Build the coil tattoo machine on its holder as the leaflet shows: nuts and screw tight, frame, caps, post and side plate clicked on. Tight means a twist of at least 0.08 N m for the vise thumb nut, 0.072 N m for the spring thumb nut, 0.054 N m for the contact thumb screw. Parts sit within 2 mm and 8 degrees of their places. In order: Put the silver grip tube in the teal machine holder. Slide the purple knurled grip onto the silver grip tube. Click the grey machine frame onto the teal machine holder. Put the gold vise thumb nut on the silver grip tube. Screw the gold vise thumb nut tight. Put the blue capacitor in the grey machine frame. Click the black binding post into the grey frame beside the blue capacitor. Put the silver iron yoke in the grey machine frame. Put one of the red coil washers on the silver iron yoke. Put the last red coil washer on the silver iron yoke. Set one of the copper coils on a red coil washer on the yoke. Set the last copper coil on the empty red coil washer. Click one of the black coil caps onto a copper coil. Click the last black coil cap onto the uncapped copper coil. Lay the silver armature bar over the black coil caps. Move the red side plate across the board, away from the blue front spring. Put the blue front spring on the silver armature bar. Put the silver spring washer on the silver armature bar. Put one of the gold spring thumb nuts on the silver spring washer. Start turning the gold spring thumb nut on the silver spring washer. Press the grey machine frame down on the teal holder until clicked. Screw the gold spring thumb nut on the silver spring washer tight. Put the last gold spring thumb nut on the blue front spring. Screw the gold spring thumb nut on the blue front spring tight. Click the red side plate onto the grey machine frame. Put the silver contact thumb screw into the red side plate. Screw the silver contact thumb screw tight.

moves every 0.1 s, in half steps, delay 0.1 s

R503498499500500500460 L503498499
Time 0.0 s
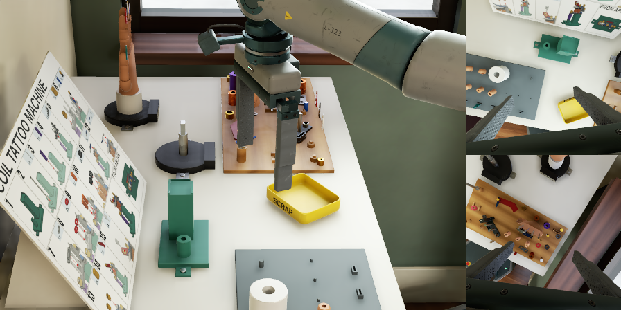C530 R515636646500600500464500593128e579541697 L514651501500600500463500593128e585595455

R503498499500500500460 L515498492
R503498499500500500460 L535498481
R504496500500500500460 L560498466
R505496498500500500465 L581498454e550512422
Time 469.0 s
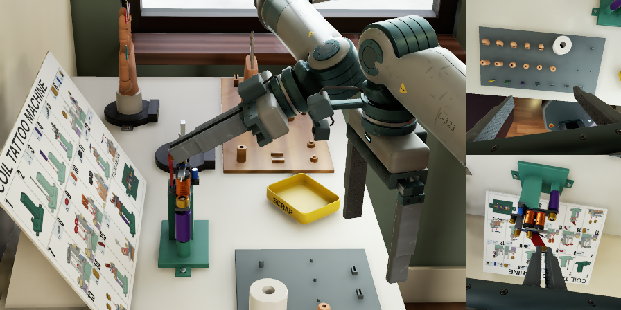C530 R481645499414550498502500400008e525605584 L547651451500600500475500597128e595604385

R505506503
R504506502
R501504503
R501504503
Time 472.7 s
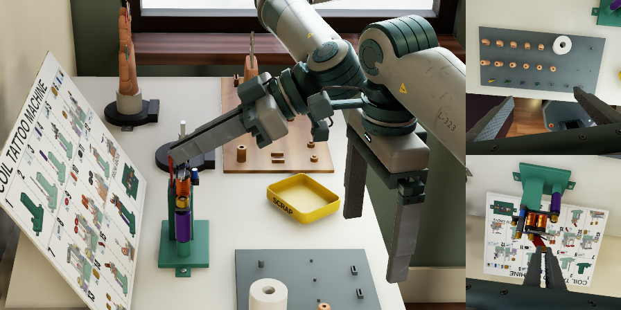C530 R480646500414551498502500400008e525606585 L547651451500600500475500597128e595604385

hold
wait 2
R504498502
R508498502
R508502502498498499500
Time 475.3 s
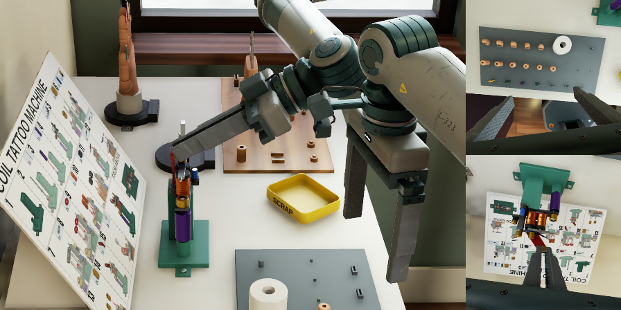C530 R481645500414551497503499400008e525605586 L547651451500600500475500597128e595604385

R498500495
R500504496
R501506498
R502506501
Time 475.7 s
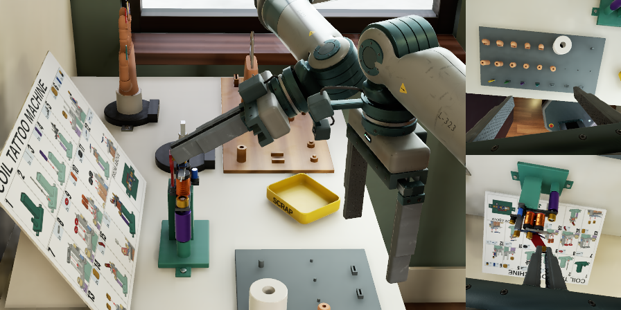C530 R481645499414551497503499400008e525606585 L547651451500600500475500597128e595604385

R502506501
R501506503
hold
R501498503
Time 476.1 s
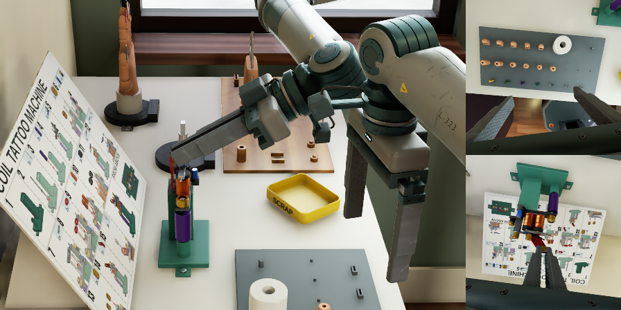C530 R481646499414550497503499400008e525606585 L547650451500600500475500597128e595604385

hold
hold
hold
hold
hold
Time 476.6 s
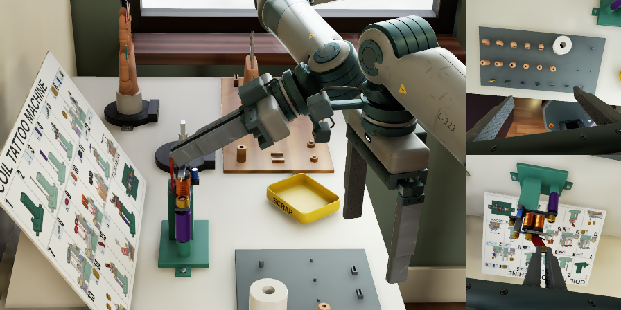C530 R481646499414551497503499400008e525606585 L547651451500600500475500597128e595604385

R501492503
R502488501
R502488501
hold
hold
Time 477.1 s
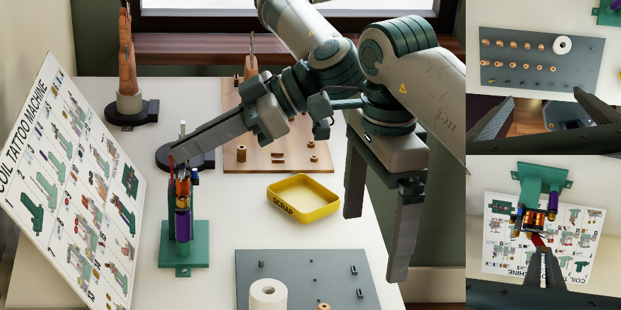C530 R481645499414551497503499400008e525606585 L547651451500600500475500597128e595604385

hold
R500498504
R498498508
R498502508
R499504506
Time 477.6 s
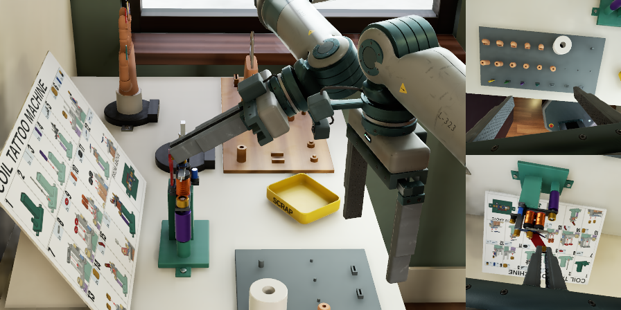C530 R480645499414551497503499400008e525606585 L547651451500600500475500597128e595604385

R500506504
R501506503
R501506503
R501504503
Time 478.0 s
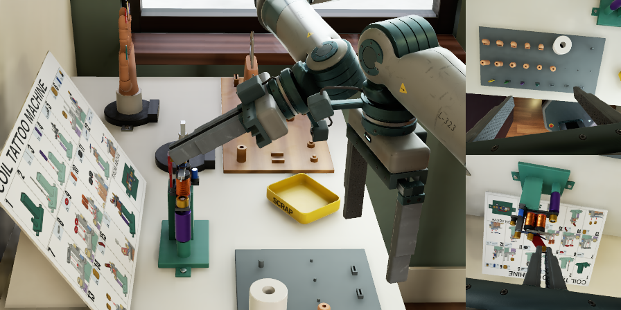C530 R480646500414551497503499400008e525606586 L547651451500600500475500597128e595604385

R501506503
R501498503500500500500
hold
hold
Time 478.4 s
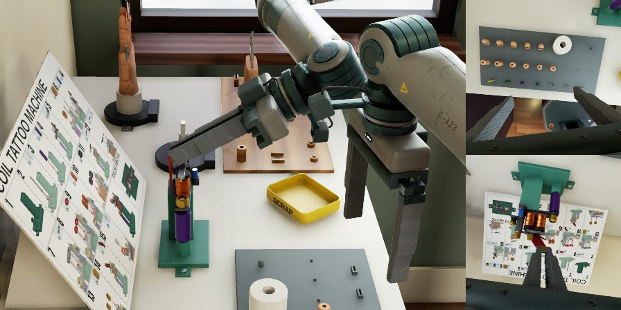C530 R480646500413550497503499400008e525606586 L547651451500600500475500597128e595604385

hold
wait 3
R502494501
R502488501
hold
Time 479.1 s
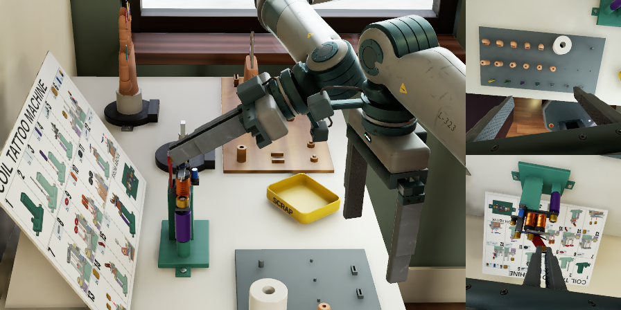C530 R480646500414550497503499400008e525606586 L547651451500600500475500597128e595604385

hold
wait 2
R504498502
R508498502
R510500502
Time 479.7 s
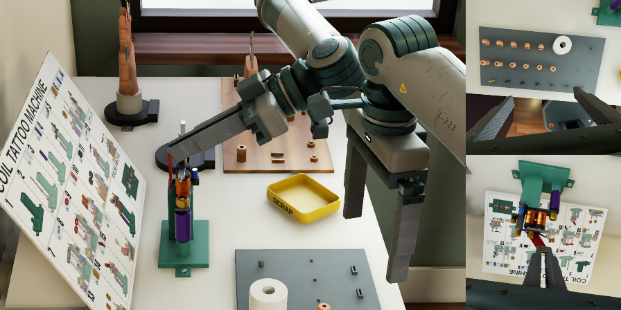C530 R480645500414550497503499400008e525606586 L547651451500600500475500597128e595604385

R510504502
R507506503
R504506502
R502504501
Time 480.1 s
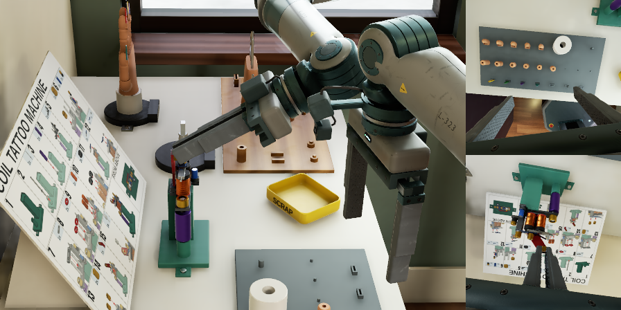C530 R481646500414550497503499400008e525606585 L547651451500600500475500597128e595604385

R502504501
R502506501
R501498503
R501498503
